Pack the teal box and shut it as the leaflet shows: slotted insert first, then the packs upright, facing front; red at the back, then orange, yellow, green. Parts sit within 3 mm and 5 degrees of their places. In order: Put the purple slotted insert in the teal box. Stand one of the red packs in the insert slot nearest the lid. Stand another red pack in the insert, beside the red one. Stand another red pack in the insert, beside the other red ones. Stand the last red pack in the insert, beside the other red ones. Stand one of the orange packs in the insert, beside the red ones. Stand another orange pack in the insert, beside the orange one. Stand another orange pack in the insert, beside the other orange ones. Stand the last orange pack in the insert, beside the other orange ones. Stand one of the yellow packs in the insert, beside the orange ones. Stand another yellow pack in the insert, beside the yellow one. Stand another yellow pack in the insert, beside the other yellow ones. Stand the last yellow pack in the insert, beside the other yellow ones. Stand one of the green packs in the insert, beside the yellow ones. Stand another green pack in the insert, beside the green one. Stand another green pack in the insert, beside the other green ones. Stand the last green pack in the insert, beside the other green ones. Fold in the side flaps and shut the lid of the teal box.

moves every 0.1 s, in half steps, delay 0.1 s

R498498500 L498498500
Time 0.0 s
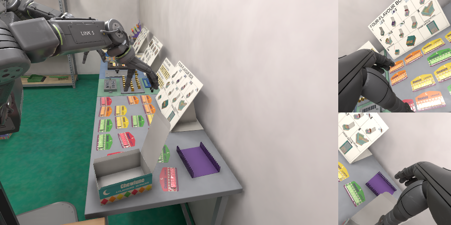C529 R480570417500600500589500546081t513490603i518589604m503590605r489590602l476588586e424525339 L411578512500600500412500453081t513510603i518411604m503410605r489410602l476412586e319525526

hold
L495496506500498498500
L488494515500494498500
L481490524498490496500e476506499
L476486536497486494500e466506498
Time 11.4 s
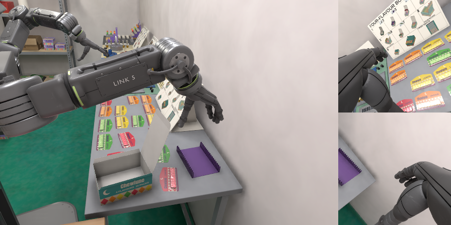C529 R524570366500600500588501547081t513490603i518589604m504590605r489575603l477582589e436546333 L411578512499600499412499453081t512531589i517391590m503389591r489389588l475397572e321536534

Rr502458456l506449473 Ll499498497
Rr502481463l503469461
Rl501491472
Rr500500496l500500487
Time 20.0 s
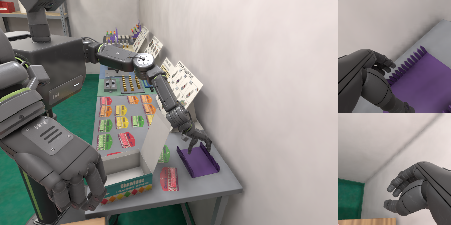C529 R475557293500600500596501473013t513526605i520552605m505552605r492533556l482532550e388534330 L542645426506600502403507476076t513505604i518416605m503416605r489416602l476416588e477571479

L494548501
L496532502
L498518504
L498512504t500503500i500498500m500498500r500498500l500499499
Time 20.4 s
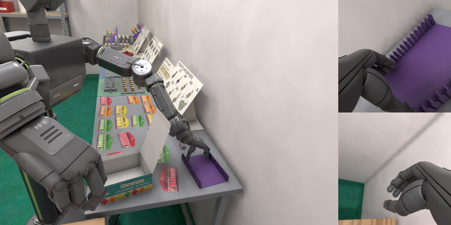C529 R475557293500600500596501473013t513526605i520552605m505552605r492533556l482532550e388534330 L541653426506600502403507476076t513505604i518416605m503416605r489416602l476416588e475578476

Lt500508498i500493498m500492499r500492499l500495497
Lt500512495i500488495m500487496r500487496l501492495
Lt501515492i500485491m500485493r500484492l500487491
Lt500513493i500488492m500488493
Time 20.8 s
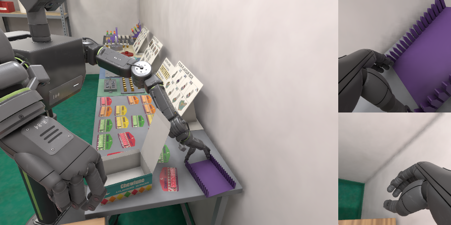C529 R475557293500600500596501473013t513526605i520552605m505552605r492533556l482532550e388534330 L541655426506600502403507476081t513514601i518407602m503406603r489405600l477410585e475579476

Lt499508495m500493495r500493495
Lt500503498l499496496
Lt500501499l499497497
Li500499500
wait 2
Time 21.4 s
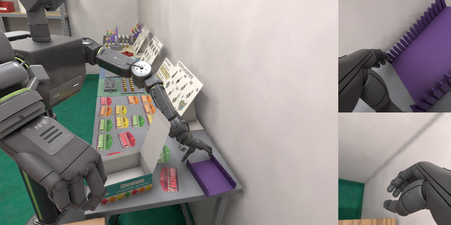C529 R475557293500600500596501473013t513526605i520552605m505552605r492533556l482532550e388534330 L541654426507600502403507476081t513525595i518397596m503397597r489396593l476401577e475579476

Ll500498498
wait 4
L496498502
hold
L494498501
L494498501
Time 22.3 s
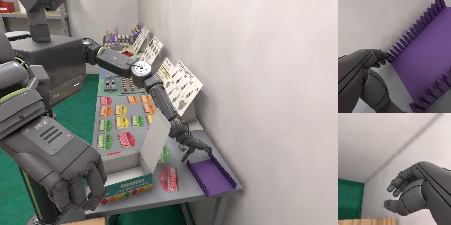C529 R475557293500600500596501473013t513526605i520552605m505552605r492533556l482532550e388534330 L540654425507600502403507476081t513525595i518397596m503397597r489396593l476400576e475579476

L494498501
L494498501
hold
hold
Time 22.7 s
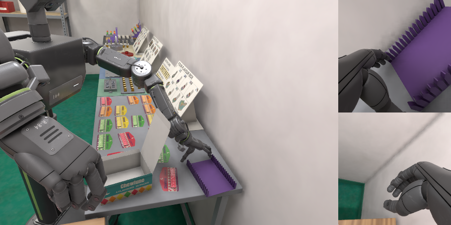C529 R475557293500600500596501473013t513526605i520552605m505552605r492533556l482532550e388534330 L540654425507600502403507476081t513525595i518397596m503397597r489396593l476400576e475579476

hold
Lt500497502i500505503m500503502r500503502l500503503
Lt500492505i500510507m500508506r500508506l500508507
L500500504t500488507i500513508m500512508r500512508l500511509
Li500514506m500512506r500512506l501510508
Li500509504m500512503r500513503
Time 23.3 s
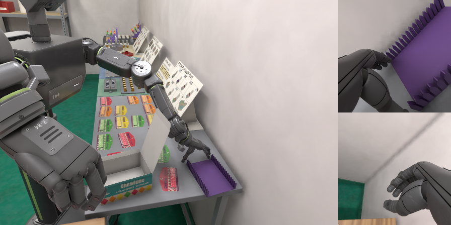C529 R475557293500600500596501473013t513526605i520552605m505552605r492533556l482532550e388534330 L540655425507600502403507476081t513518600i518405602m503404602r489403599l476407583e475579476

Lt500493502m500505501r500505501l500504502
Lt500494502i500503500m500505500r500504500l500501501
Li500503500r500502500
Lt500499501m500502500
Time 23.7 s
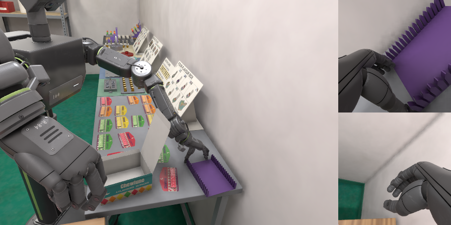C529 R475557293500600500596501473013t513526605i520552605m505552605r492533556l482532550e388534330 L540655425507600502403507476081t513509604i518415605m503414605r489414602l476414587e475579476

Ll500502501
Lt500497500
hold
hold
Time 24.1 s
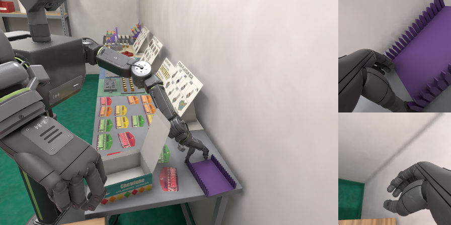C529 R475557293500600500596501473013t513526605i520552605m505552605r492533556l482532550e388534330 L540655425507600502403507476078t513507604i518417605m503416605r490416602l477416588e475579476

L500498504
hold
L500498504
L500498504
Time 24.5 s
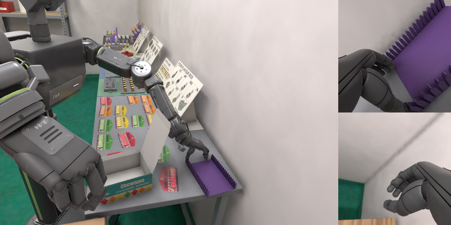C529 R475557293500600500596501473013t513526605i520552605m505552605r492533556l482532550e388534330 L540655426507600502403507476076t513505604i518417605m503416605r490416602l476416588e475579476

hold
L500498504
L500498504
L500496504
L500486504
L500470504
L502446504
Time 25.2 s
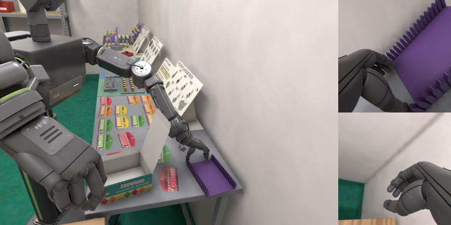C529 R475557293500600500596501473013t513526605i520552605m505552605r492533556l482532550e388534330 L541654426507600502403507476076t513505604i518417605m503416605r490416602l476416588e475579476

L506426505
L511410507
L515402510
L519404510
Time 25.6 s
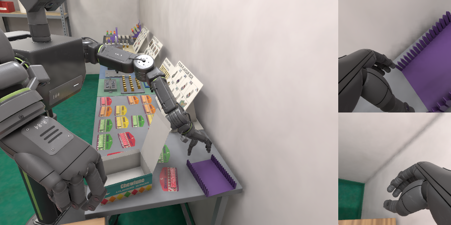C529 R475557293500600500596501473013t513526605i520552605m505552605r492533556l482532550e388534330 L542642426507600502403507476076t513505604i518417605m503416605r489416602l476416588e477571480

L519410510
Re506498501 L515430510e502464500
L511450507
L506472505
